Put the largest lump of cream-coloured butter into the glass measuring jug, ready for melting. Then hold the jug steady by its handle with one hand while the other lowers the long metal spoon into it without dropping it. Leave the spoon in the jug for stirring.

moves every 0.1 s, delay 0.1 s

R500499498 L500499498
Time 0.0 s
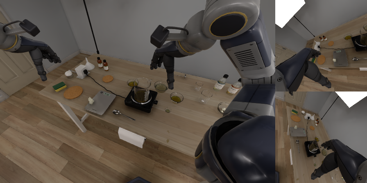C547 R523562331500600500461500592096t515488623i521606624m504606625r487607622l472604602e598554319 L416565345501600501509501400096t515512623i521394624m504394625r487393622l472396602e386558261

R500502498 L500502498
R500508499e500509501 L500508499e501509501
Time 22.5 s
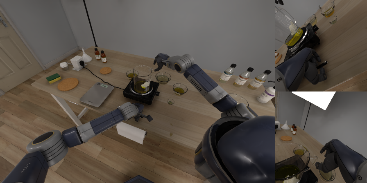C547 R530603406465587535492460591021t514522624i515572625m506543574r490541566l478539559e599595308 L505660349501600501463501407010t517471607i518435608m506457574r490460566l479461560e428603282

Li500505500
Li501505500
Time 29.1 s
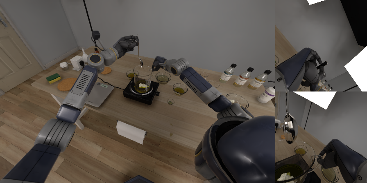C547 R527609409465587535491460591000t515538624i517551625m506545563r490543556l478542551e597597309 L503556392598485514514500401001t518466607i519445608m506455567r490459560l479460554e435594289

L499506497500496500500
Rt502511496i502490496 L498514496499494501500e492508494
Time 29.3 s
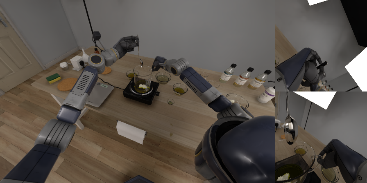C547 R527609409465587535491460591000t515538624i517551625m506545563r490543556l478542551e596597308 L504557392598485516516499401001t518467607i519445608m506455567r490459560l479460554e435594289

L497523495499490501500e487510491
L496530495499488501500e487512489
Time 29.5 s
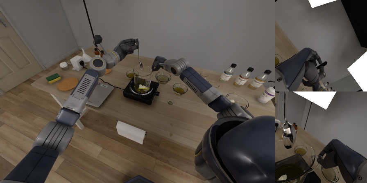C547 R527609409465587535491460591000t515538624i517550625m506545563r490543556l478542551e596597309 L503561392597486522522499402001t518467607i519445608m506455567r490459560l479460554e433596287

Rt502511496 L495535495499489501500e490514489
Ri501490496 L494536496499491501500e499519488
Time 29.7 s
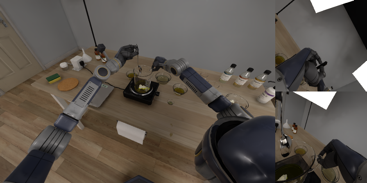C547 R527609409465587535491460591000t515539623i517550625m506545563r490543556l478542551e597597309 L502569392594487531531498405001t518467607i519445608m506455567r490459560l479460554e430599285

Rt502512496 L494535496499494501500e505521487
L495532496499496501500e508519488
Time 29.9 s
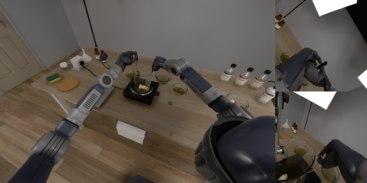C547 R527609409465587535491460591000t515539623i517550625m506545563r490543556l478542551e597597309 L501577392592488537537498407001t518467607i519445608m506455567r490459560l479460554e429603282

Rt503512496i502489496 L495530497
L497526497t500495497i500504498
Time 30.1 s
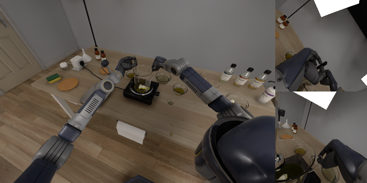C547 R527609409465587535491460591000t515539623i517550625m506545563r490543556l478542551e596597309 L500585392591489539539497408001t518467607i519445608m506455567r490459560l479460554e431608279

L499521497
Rt503513495i502488495 L499517498
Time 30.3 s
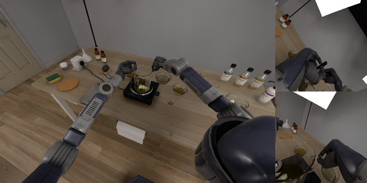C547 R527609409465587535491460591000t515539623i517551625m506545563r490543556l478542551e597597309 L499590392591489539539497408001t518466607i519445608m506455567r490459560l479460554e435612276

L499513498
L499510497
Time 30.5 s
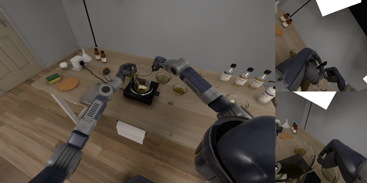C547 R527609409465587535491460591000t515539623i517550625m506545563r490543556l478542551e596597309 L499594392591489539539497408001t517466607i519445608m506455567r490459560l479460554e439615275

L499505497
L499502498t500498499i500502499
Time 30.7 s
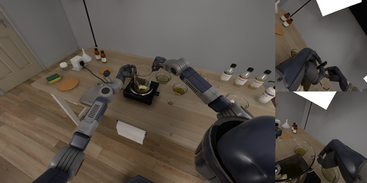C547 R527609409465587535491460591000t515539623i517550625m506545563r490543556l478542551e596597309 L499596391591489539539497408001t517466607i519445608m506455567r490459560l479460554e441617274

L500500498t500500501i500501500
L500499498t500502500i500498500
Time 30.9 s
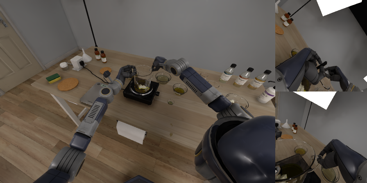C547 R527609409465587535491460591000t515539623i517550625m506545563r490543556l478542551e596597309 L499597392591489539539497408001t517466607i519445608m506455567r490459560l479460554e442617273

Lt500504501i499497500
Lt500505500i499494500
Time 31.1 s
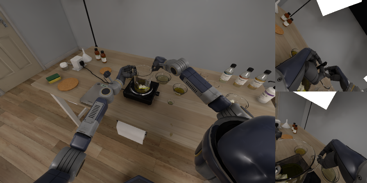C547 R527609409465587535491460591000t515539623i517550625m506545563r490543556l478542551e596597309 L499597392591489539539497408003t517467607i519444608m506455567r490459560l479460554e442617273

Lt500506499i499490500m500500502r500500502l500501502
Lt500503499m500499503r500502503l500502503
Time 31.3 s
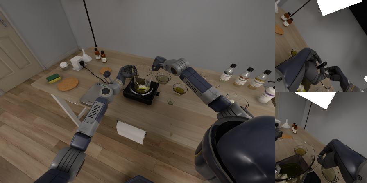C547 R527609409465587535491460591000t515539623i517550625m506545563r490543556l478542551e596597309 L499597392591489539539497408008t517471608i518440608m506455567r490459560l479460554e442617273

Lm500500505r500502503
Lm500501505r500501503l501501502
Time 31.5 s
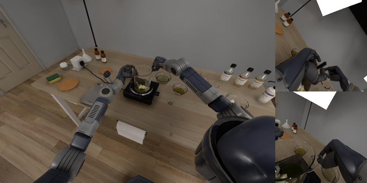C547 R527609409465587535491460591000t515539623i517550625m506545563r490543556l478542551e596597309 L499597392591489539539497408013t517473607i517434608m506455569r490460562l478461556e442617273

Ll501500502
Lm500501502
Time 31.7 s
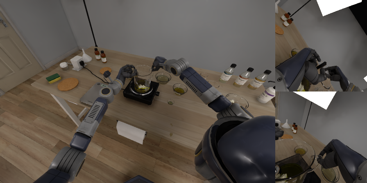C547 R527609409465587535491460591000t515539623i517550625m506545563r490543556l478542551e596597309 L499597392591489539539497408013t517473607i517433608m506456573r490461564l479462557e442617273

Lr500499502
Ll500500501
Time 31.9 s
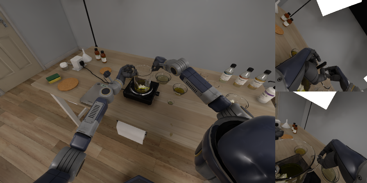C547 R527609409465587535491460591000t515539623i517550625m506545563r490543556l478542551e596597309 L499597392591489539539497408013t517473607i517433608m506457574r490460565l479461558e442617273

hold
hold
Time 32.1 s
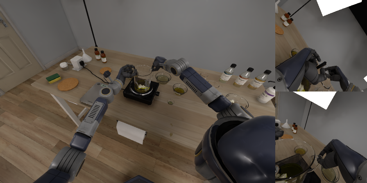C547 R527609409465587535491460591000t515539623i517550625m506545563r490543556l478542551e596597309 L499597392591489539539497408013t517473607i517433608m506457574r490460566l479461559e442617273

Rt502507498i501494498 L496497496t500501500i500499500
Rt500499500i500499500 L491495494
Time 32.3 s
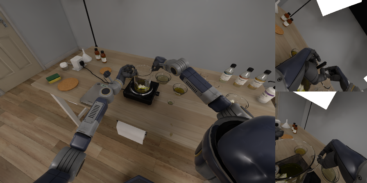C547 R527609409465587535491460591000t515539623i517550625m506545563r490543556l478542551e596597309 L499597391591489539539497408013t517473607i517433608m506457574r490460566l479462559e442617273

Rt500498500i500501500 L484493492
Rt500498500i500502500 L476489489
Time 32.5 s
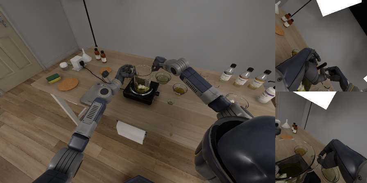C547 R527609409465587535491460591000t515537624i517552626m506545563r490543556l478542551e596597309 L497596390591489539539497408014t517474607i517432608m506457574r490460566l479462559e440617273

Rt500498500i499506501 L468486485
R499498498t500493500i498513500m500499503r500499502l500499501 L463484483t499504500i499496500e471501488
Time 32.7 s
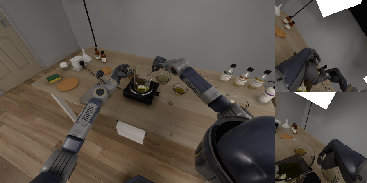C547 R527609409465587535491460591000t514535624i517551625m506545563r490543556l478542551e596597309 L491594388591489539539497408014t517474607i517432608m506457574r490460566l479462559e435618271

R501495497t501485500i498522499m500499507r500498505l501497503 L462483482t498510502i498488501e472500487
R503491495t501488500i499513498m500497505r500499504l500499504 L464482483e478500488
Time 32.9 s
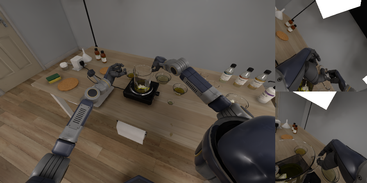C547 R527609409465587535491460591005t515531624i516558626m507544564r490542557l478541551e597596309 L482590385591489540540497408017t517476607i517430608m506457574r490460566l479462559e429618268

R506483493t500495500i499508499m500500505r500497504l501499503 L473486486t499508501e486501491
R508475490500500501500t500499500i500503500m500500505r500498504l500501504 L483491491i500498500e492500494
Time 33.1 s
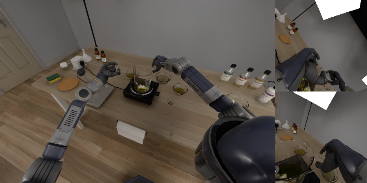C547 R528606408465587535491460591018t515522624i515569625m507543569r490542560l478540554e598596309 L475587381591489540540497408029t516483608i516421609m506457574r490460566l479462559e424618265

R510466489t500492501i500511501l501499504 L492495495e497500498
R511459488l501499504
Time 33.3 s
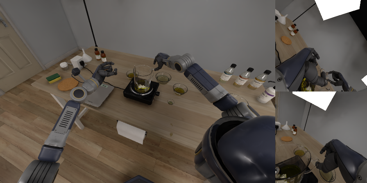C547 R530600406464586535492460591020t515522624i515571625m507543572r490539563l478540556e600594308 L472585380591489539539497408032t516485608i516421609m506457574r490460566l479462559e421618264

R510455488m500500502r500500502e511476501
R509453488i500502500e510472502
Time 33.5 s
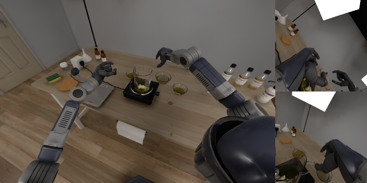C547 R533591404464586535492460591030t515516625i515579626m507543573r490539564l479539559e602589308 L472585380591489539539497408032t516486608i516421609m506457574r490460566l479462559e421618263

R509454488r500501501e508473502
R509457488r500501501e506475502
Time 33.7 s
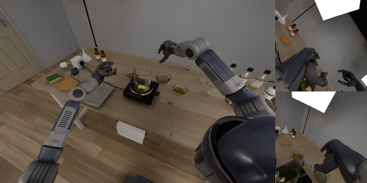C547 R535580402464586535492460591032t515514625i515579626m507543574r490539565l479539559e604583308 L472585380591489539539497408032t516486608i516421609m506457574r490460566l479462559e421618263

R507468491e504482501
R504480494e502489501
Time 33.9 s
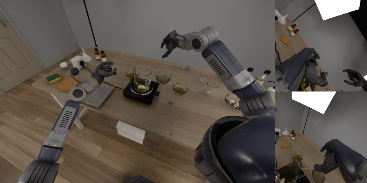C547 R537571399464586535492459591032t515514625i515579626m507543574r490540566l479539560e606577308 L472585380591489539539497408032t516486608i516421609m506457574r490460566l479462559e421618263

R501490497
hold
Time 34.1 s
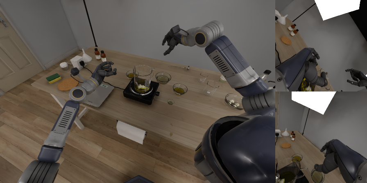C547 R538568399464586535492460591032t515514625i515579626m507543574r490540566l479539560e607575308 L472585380591489539539497408032t516486608i516421609m506457574r490460566l479462559e421618264

hold
hold
